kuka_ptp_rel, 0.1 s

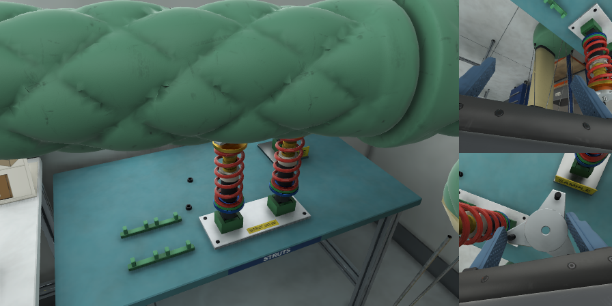R joints 90 29 -113 125 -135 59 73, 618 62 274, 39 31 -87, 62 -78 0, 85. L joints 108 86 -117 101 111 -102 46, 546 640 384, -44 -25 -86, 50 -87 0, 110. Torso joints 816. Camera -136 605 744, 79 -27 -55, -31 -95 2

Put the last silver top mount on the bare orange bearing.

R: PTP_REL {A1 1.55, A2 -0.91, A3 1.08, A4 0.67, A5 2.11, A6 1.04, A7 0.51}
R: GRIP(75.5)
L: PTP_REL {A1 -0.59, A2 0.02, A3 0.67, A4 -0.01, A5 -0.02, A6 -0.09, A7 0.02}
